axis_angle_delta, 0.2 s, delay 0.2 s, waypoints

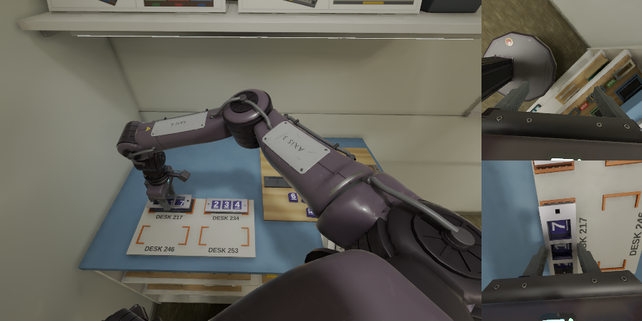R 568 -49 56, 0 0 -100, -81 58 0, 51. L 240 122 30, 7 9 -99, 99 7 7, 110. Base. Head -34 46. Camera 121 -45 642, 57 -39 -72, -57 -82 0

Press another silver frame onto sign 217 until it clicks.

right position: 0.1 0.0 0.0; gripper: 4.1
left position: 0.0 0.0 0.0; rotation: 0.43 -0.24 0.87 0.6
base: 0.0 0.0 0.0
